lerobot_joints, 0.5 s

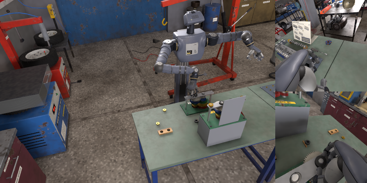R joints 80 33 -97 113 -141 96 -41, 542 -117 146, 24 21 -95, 64 -77 -1, 20, tips 17 22 106, 17 70 108, 6 45 63, -10 43 56, -22 42 50. L joints 77 88 -55 126 65 -91 95, 464 419 356, 28 -20 -94, -57 -82 1, 30, tips 16 -16 107, 16 -78 108, 6 -43 74, -10 -40 66, -22 -39 59. Torso joints 781. Base. Camera 1788 -723 1230, -80 7 -60, 15 98 -9
{"right_j1.pos": 79.6, "right_j2.pos": 32.6, "right_j3.pos": -97.2, "right_j4.pos": 112.6, "right_j5.pos": -141.2, "right_j6.pos": 95.5, "right_j7.pos": -41.3, "right_grip.pos": 21, "right_thumb_x.pos": 17.0, "right_thumb_y.pos": 22.4, "right_thumb_z.pos": 106.5, "right_index_x.pos": 17.0, "right_index_y.pos": 70.1, "right_index_z.pos": 107.8, "right_middle_x.pos": 6.5, "right_middle_y.pos": 44.9, "right_middle_z.pos": 63.1, "right_ring_x.pos": -10.0, "right_ring_y.pos": 42.6, "right_ring_z.pos": 55.5, "right_little_x.pos": -21.8, "right_little_y.pos": 41.6, "right_little_z.pos": 50.5, "left_j1.pos": 76.8, "left_j2.pos": 87.8, "left_j3.pos": -55.0, "left_j4.pos": 125.9, "left_j5.pos": 64.5, "left_j6.pos": -91.3, "left_j7.pos": 95.3, "left_grip.pos": 31, "left_thumb_x.pos": 16.0, "left_thumb_y.pos": -15.7, "left_thumb_z.pos": 107.0, "left_index_x.pos": 16.1, "left_index_y.pos": -78.1, "left_index_z.pos": 107.6, "left_middle_x.pos": 6.5, "left_middle_y.pos": -43.4, "left_middle_z.pos": 73.7, "left_ring_x.pos": -9.8, "left_ring_y.pos": -40.2, "left_ring_z.pos": 66.2, "left_little_x.pos": -21.7, "left_little_y.pos": -38.8, "left_little_z.pos": 59.2, "t1.pos": 781.0, "forward.pos": 0.0, "left.pos": 0.0, "turn_left.pos": 0.0}

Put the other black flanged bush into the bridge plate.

{"right_j1.pos": 81.7, "right_j2.pos": 31.5, "right_j3.pos": -95.9, "right_j4.pos": 108.8, "right_j5.pos": -139.2, "right_j6.pos": 93.4, "right_j7.pos": -45.7, "right_grip.pos": 31, "right_thumb_x.pos": 15.4, "right_thumb_y.pos": 16.4, "right_thumb_z.pos": 107.0, "right_index_x.pos": 16.0, "right_index_y.pos": 77.6, "right_index_z.pos": 107.9, "right_middle_x.pos": 6.5, "right_middle_y.pos": 43.9, "right_middle_z.pos": 72.5, "right_ring_x.pos": -10.0, "right_ring_y.pos": 41.0, "right_ring_z.pos": 61.2, "right_little_x.pos": -21.2, "right_little_y.pos": 38.7, "right_little_z.pos": 57.1, "left_j1.pos": 76.7, "left_j2.pos": 87.8, "left_j3.pos": -55.0, "left_j4.pos": 125.8, "left_j5.pos": 64.5, "left_j6.pos": -91.3, "left_j7.pos": 95.2, "left_grip.pos": 31, "left_thumb_x.pos": 15.9, "left_thumb_y.pos": -15.3, "left_thumb_z.pos": 106.8, "left_index_x.pos": 16.3, "left_index_y.pos": -78.8, "left_index_z.pos": 107.6, "left_middle_x.pos": 6.5, "left_middle_y.pos": -43.4, "left_middle_z.pos": 73.8, "left_ring_x.pos": -9.8, "left_ring_y.pos": -40.2, "left_ring_z.pos": 66.3, "left_little_x.pos": -21.6, "left_little_y.pos": -38.8, "left_little_z.pos": 59.3, "t1.pos": 781.0, "forward.pos": 0.0, "left.pos": 0.0, "turn_left.pos": 0.0}
